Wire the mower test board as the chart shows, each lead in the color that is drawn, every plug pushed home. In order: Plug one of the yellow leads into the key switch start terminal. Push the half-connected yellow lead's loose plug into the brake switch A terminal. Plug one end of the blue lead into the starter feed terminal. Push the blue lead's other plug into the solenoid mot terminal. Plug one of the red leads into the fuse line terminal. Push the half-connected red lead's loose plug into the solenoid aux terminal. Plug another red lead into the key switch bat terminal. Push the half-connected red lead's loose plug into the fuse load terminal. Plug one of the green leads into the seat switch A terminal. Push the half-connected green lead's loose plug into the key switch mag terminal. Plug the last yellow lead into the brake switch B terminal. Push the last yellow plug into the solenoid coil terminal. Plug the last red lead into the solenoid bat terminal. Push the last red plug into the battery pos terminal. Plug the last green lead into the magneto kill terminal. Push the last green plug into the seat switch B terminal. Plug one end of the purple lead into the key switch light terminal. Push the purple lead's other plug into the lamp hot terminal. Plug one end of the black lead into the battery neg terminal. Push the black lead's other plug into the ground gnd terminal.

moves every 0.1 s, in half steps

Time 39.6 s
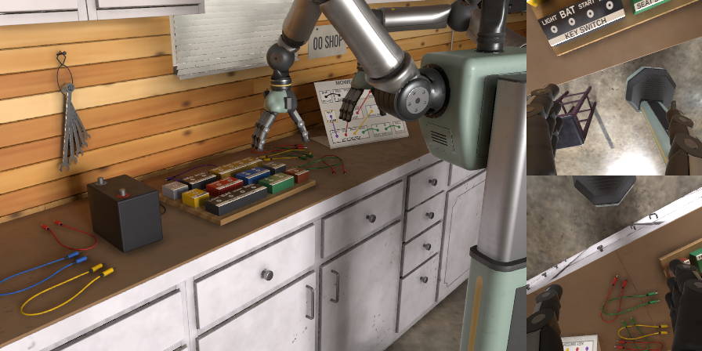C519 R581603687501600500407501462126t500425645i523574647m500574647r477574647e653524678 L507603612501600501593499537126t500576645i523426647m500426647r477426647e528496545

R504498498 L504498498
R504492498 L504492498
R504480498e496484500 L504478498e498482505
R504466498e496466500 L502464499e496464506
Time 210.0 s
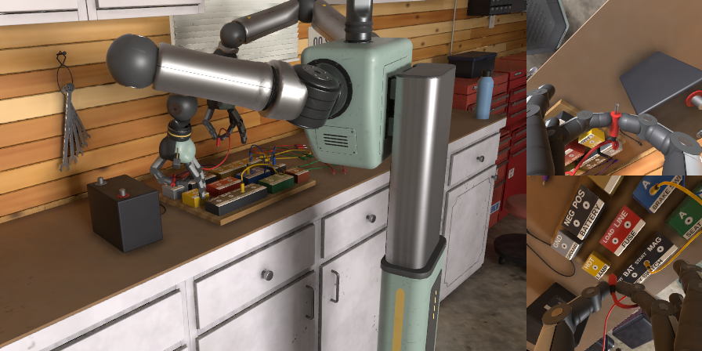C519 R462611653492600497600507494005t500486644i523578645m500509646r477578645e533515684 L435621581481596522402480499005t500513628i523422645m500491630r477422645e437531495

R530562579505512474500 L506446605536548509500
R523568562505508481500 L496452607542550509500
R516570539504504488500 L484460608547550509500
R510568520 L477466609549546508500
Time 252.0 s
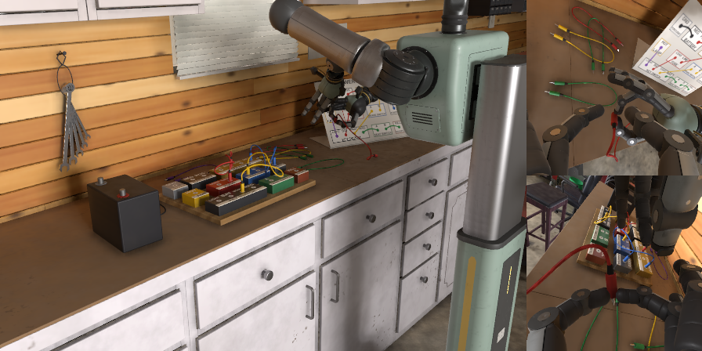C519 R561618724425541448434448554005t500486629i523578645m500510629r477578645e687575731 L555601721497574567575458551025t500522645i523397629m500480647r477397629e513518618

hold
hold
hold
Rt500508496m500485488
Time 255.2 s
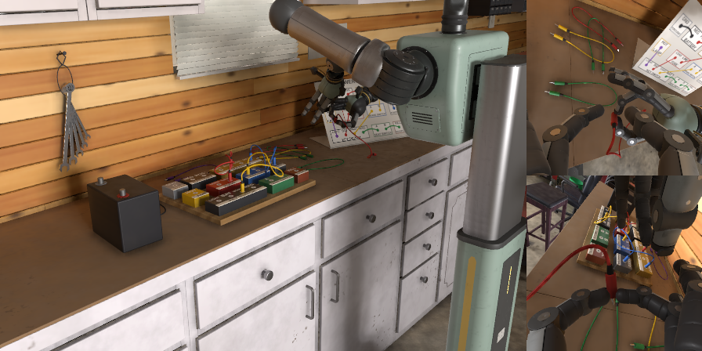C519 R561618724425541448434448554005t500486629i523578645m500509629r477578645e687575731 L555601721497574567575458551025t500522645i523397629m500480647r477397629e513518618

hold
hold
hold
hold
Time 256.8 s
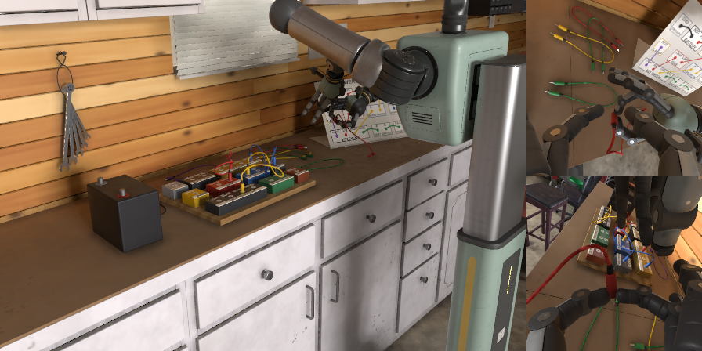C519 R561618724425541448434448554005t500486629i523578645m500509629r477578645e687575731 L555601721497574567575458551025t500522645i523397629m500480647r477397629e513518618

hold
hold
hold
hold
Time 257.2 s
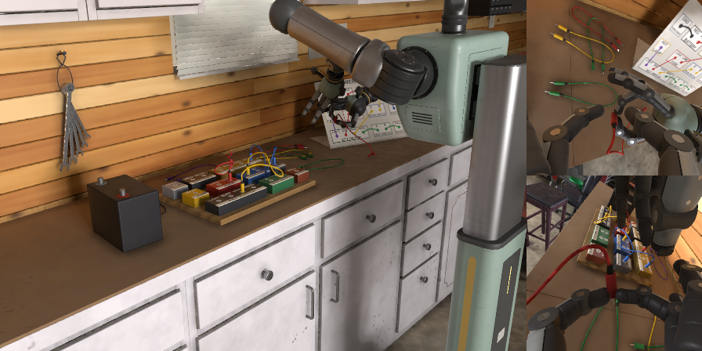C519 R561618724425541448434448554005t500486629i523578645m500509629r477578645e687575731 L555601721497574567575458551025t500522645i523397629m500480647r477397629e513518618

hold
hold
hold
hold
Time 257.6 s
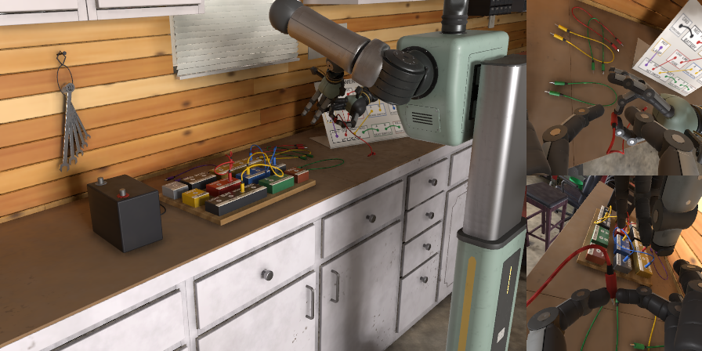C519 R561618724425541448434448554005t500486629i523578645m500509629r477578645e687575731 L555601721497574567575458551025t500522645i523397629m500480647r477397629e513518618

hold
hold
hold
hold
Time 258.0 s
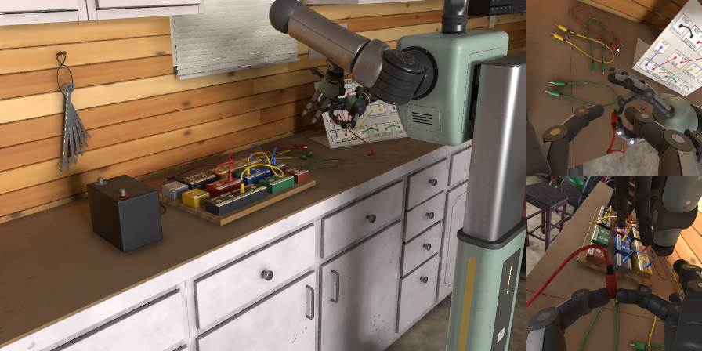C519 R561618724425541448434448554005t500486629i523578645m500509629r477578645e687575731 L555601721497574567575458551025t500522645i523397629m500480647r477397629e513518618

hold
hold
hold
hold
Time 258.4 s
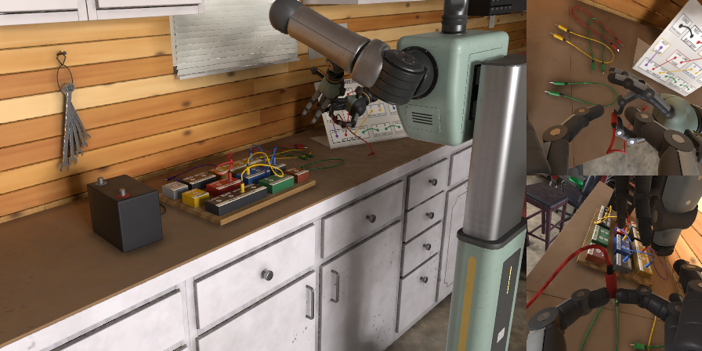C519 R561618724425541448434448554005t500486629i523578645m500509629r477578645e687575731 L555601721497574567575458551025t500522645i523397629m500480647r477397629e513518618

hold
hold
hold
hold
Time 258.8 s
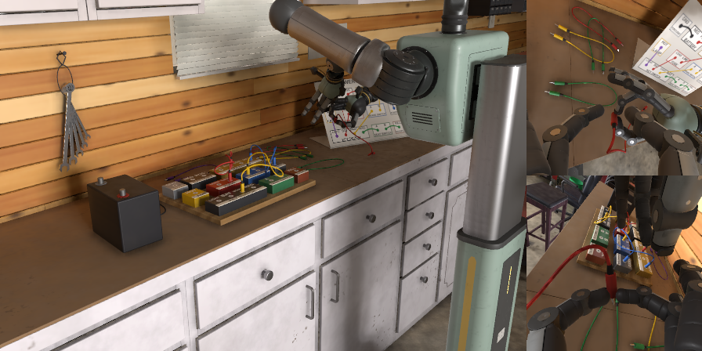C519 R561618724425541448434448554005t500486629i523578645m500509629r477578645e687575731 L555601721497574567575458551025t500522645i523397629m500480647r477397629e513518618

hold
hold
hold
hold
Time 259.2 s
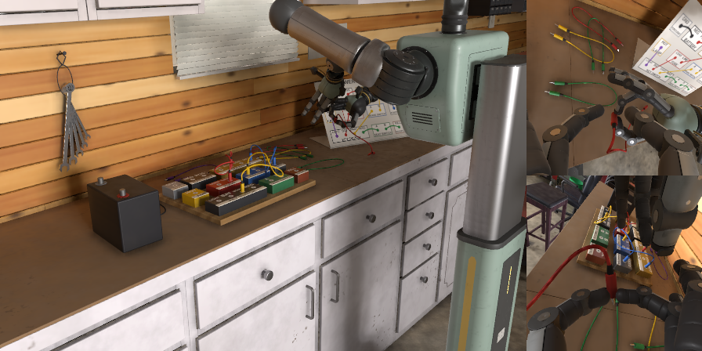C519 R561618724425541448434448554005t500486629i523578645m500509629r477578645e687575731 L555601721497574567575458551025t500522645i523397629m500480647r477397629e513518618

hold
hold
hold
hold
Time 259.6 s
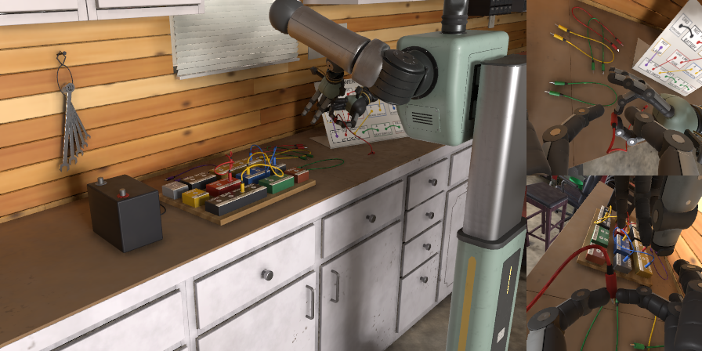C519 R561618724425541448434448554005t500486629i523578645m500509629r477578645e687575731 L555601721497574567575458551025t500522645i523397629m500480647r477397629e513518618

hold
hold
hold
hold
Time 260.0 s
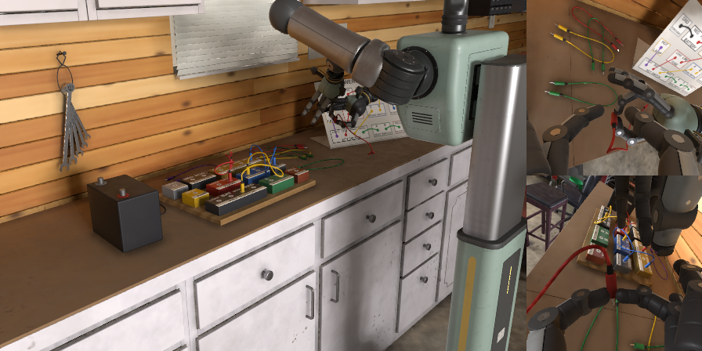C519 R561618724425541448434448554005t500486629i523578645m500509629r477578645e687575731 L555601721497574567575458551025t500522645i523397629m500480647r477397629e513518618

hold
hold
hold
hold
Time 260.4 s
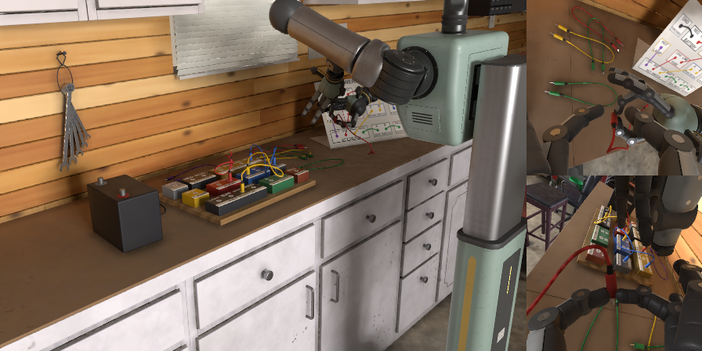C519 R561618724425541448434448554005t500486629i523578645m500509629r477578645e687575731 L555601721497574567575458551025t500522645i523397629m500480647r477397629e513518618

hold
hold
hold
hold
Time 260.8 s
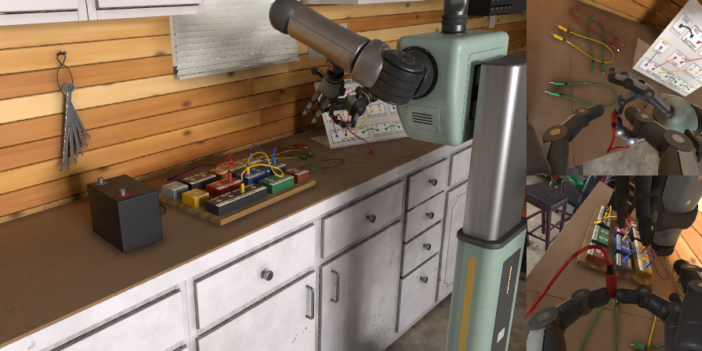C519 R561618724425541448434448554005t500486629i523578645m500509629r477578645e687575731 L555601721497574567575458551025t500522645i523397629m500480647r477397629e513518618

hold
hold
hold
hold
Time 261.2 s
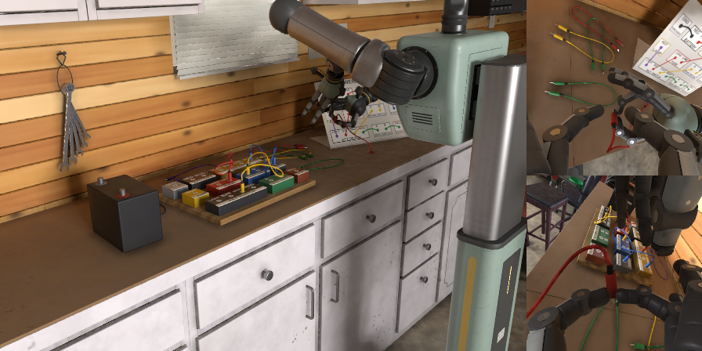C519 R561618724425541448434448554005t500486629i523578645m500509629r477578645e687575731 L555601721497574567575458551025t500522645i523397629m500480647r477397629e513518618

hold
hold
hold
hold
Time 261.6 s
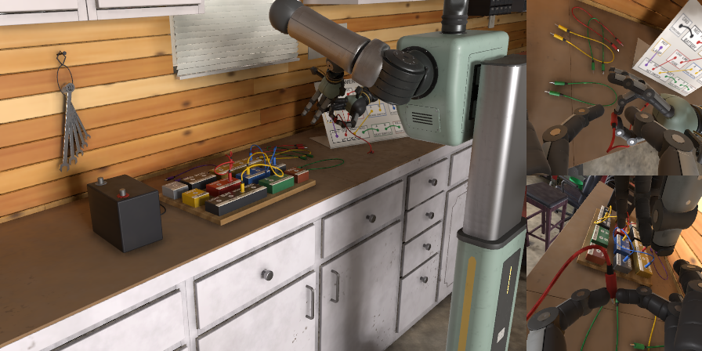C519 R561618724425541448434448554005t500486629i523578645m500509629r477578645e687575731 L555601721497574567575458551025t500522645i523397629m500480647r477397629e513518618

hold
hold
hold
hold
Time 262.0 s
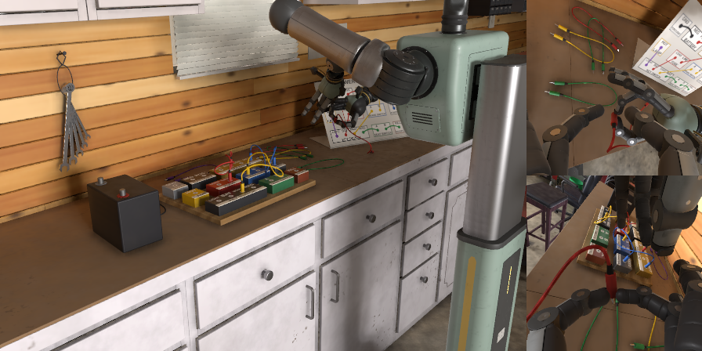C519 R561618724425541448434448554005t500486629i523578645m500509629r477578645e687575731 L555601721497574567575458551025t500522645i523397629m500480647r477397629e513518618

hold
hold
hold
hold
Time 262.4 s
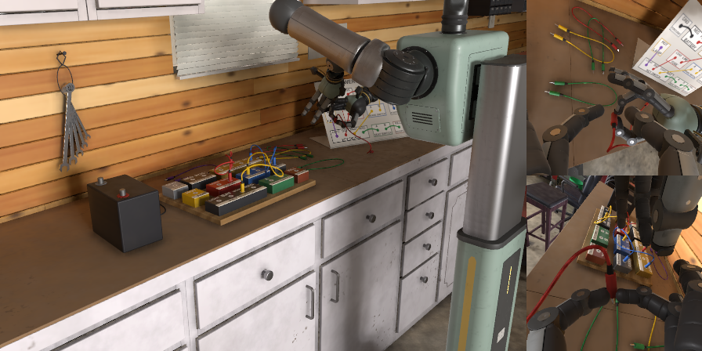C519 R561618724425541448434448554005t500486629i523578645m500509629r477578645e687575731 L555601721497574567575458551025t500522645i523397629m500480647r477397629e513518618

hold
hold
hold
hold
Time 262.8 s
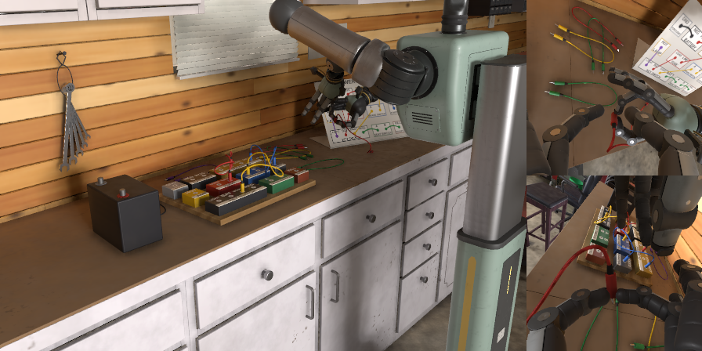C519 R561618724425541448434448554005t500486629i523578645m500509629r477578645e687575731 L555601721497574567575458551025t500522645i523397629m500480647r477397629e513518618

hold
hold
hold
hold
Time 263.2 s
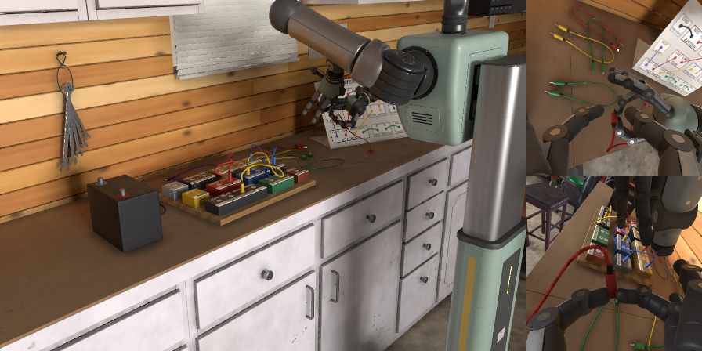C519 R561618724425541448434448554005t500486629i523578645m500509629r477578645e687575731 L555601721497574567575458551025t500522645i523397629m500480647r477397629e513518618

hold
hold
hold
hold
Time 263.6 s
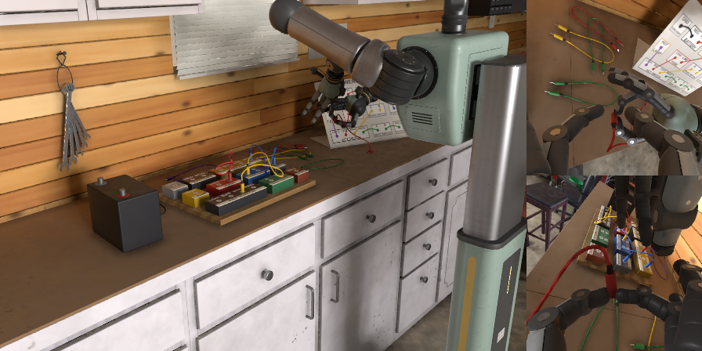C519 R561618724425541448434448554005t500486629i523578645m500509629r477578645e687575731 L555601721497574567575458551025t500522645i523397629m500480647r477397629e513518618

hold
hold
hold
hold
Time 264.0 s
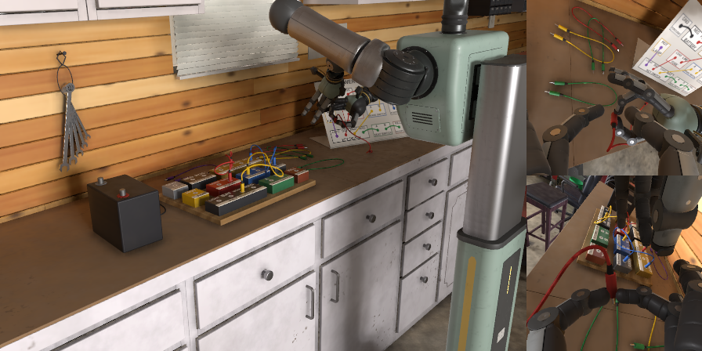C519 R561618724425541448434448554005t500486629i523578645m500509629r477578645e687575731 L555601721497574567575458551025t500522645i523397629m500480647r477397629e513518618

hold
hold
hold
hold
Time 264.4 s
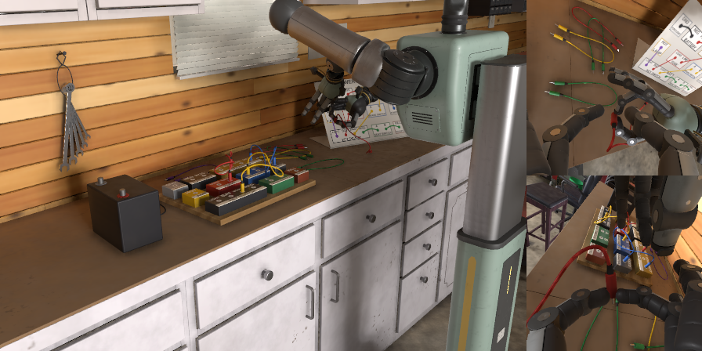C519 R561618724425541448434448554005t500486629i523578645m500509629r477578645e687575731 L555601721497574567575458551025t500522645i523397629m500480647r477397629e513518618

hold
hold
hold
hold
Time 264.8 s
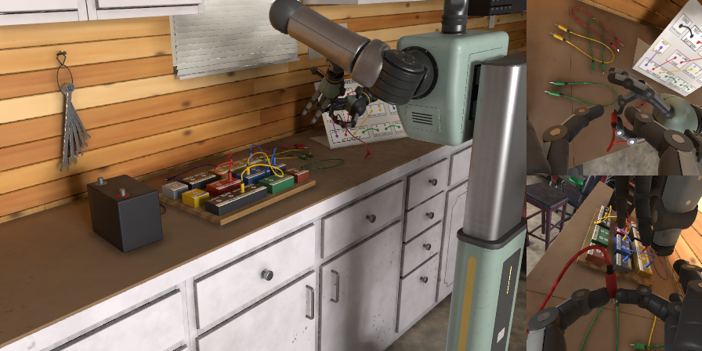C519 R561618724425541448434448554005t500486629i523578645m500509629r477578645e687575731 L555601721497574567575458551025t500522645i523397629m500480647r477397629e513518618

hold
hold
L503504497
L507512497
L513522499
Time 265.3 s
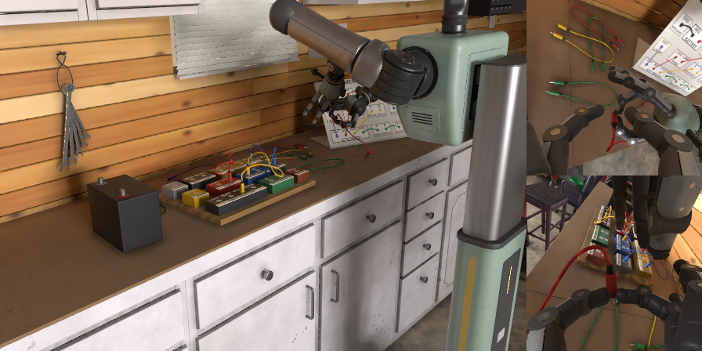C519 R561618724425541448434448554005t500486629i523578645m500509629r477578645e687575731 L556602721497574567575458551025t500522645i523397629m500480647r477397629e513519619

L517528500502502499500
L522532500
L522534495
L519528494
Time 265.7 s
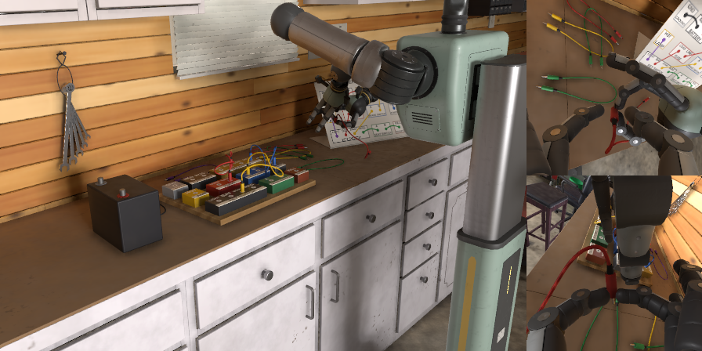C519 R561618724425541448434448554005t500486629i523578645m500509629r477578645e687575731 L560609721498574567575457550025t500522645i523397629m500480647r477397629e514523623

L517520493t500499500m500502500
L512512493m500503499
L506506493t500493498i500503503m500511496r500503503
L502502495t500498500i500500499m500501500r500500499
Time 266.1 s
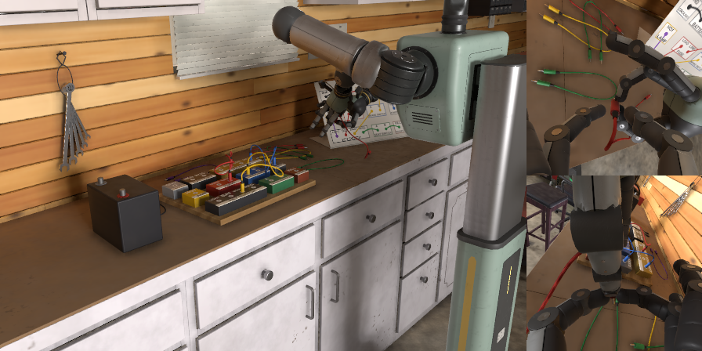C519 R561618724425541448434448554005t500486629i523578645m500509629r477578645e687575731 L563613720498574567575457550022t500521645i523397629m500482646r477397629e515525625

Lt500496499i500501501m500506499r500501501
Lt500501501i500499499m500497502r500499499
Lt500498501m500502501
Lt500497501m500502501
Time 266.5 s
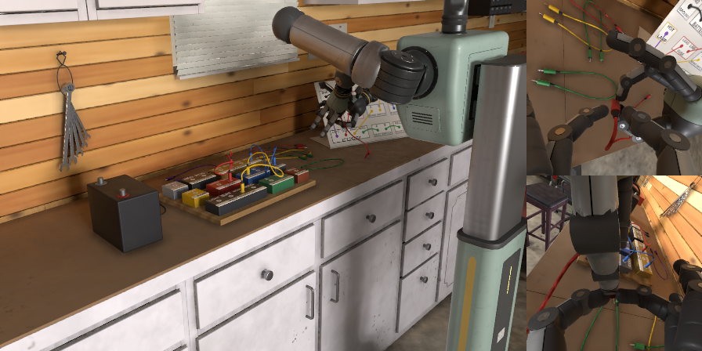C519 R561618724425541448434448554005t500486629i523578645m500509629r477578645e687575731 L563613720498574567575457550015t500518645i523399631m500486646r477399631e515525625

Lt500496500m500504500
Lt500495500m500505500
Lt500498500m500505500
Lt500495498i500499499m500507497r500499499
Lt500486494i500501501m500521489r500501501
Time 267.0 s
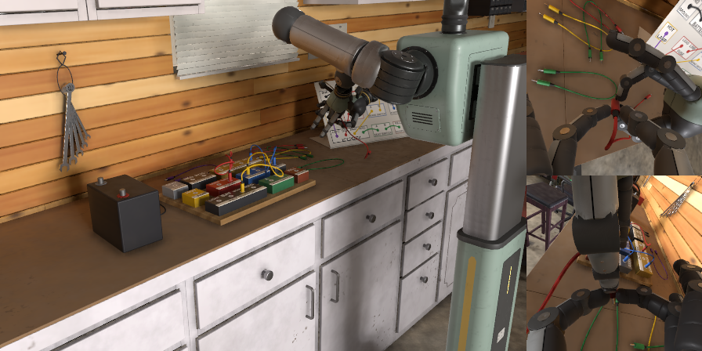C519 R561618724425541448434448554005t500486629i523578645m500509629r477578645e687575731 L563613720498574567575457550008t500515645i523399631m500490647r477399631e515525625

Lt500478489i500504504m500532480r500504504
Lt500476487i500507506m500533478r500507506
Lt500476487i500508506m500534478r500508506
Lt500477488i500506505r500506505
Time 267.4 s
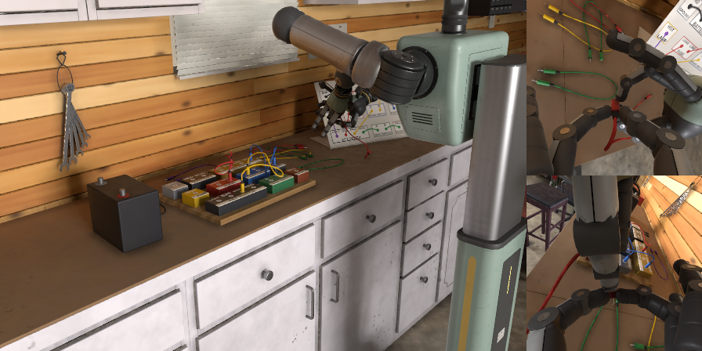C519 R561618724425541448434448554005t500486629i523578645m500509629r477578645e687575731 L563613720498574567575457550005t500513644i523405636m500490646r477405636e515525625

Li500506504r500506504
Lr500505504
hold
Rt500506497m500489492 Lr500504502
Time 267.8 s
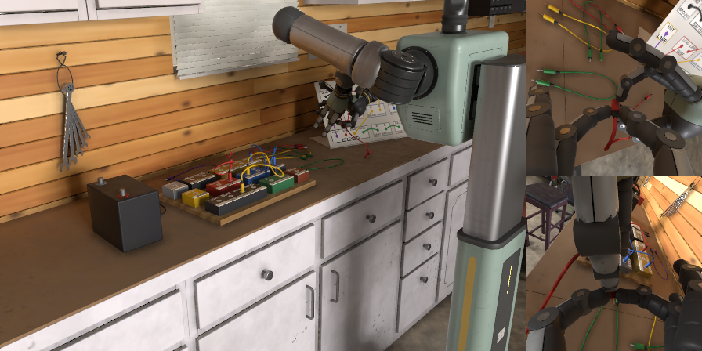C519 R561618724425541448434448554005t500486629i523578645m500509629r477578645e687575731 L563613720498574567575457550005t500513644i523415643m500491646r477413641e515525625

Rt500502499m500496497 Lr500502501
Rt500499500m500501500
Lr500503502
R498498496t500499500m500501500
Rt500498500m500501500
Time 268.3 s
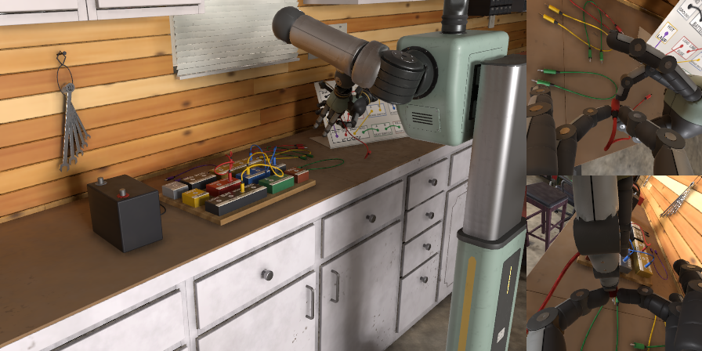C519 R561618724425541448434448554007t500485629i523578645m500510629r477578645e687575731 L563613720498574567575457550005t500513644i523416643m500490646r477416643e515525625

Rt500496500m500503500 Lr500500499
Rt500493500i500508496m500506500r500508496
Rt500495500i500514493m500506501r500516491 Lr500500499
Rt500498499i500514492r500517490 Lr500504502
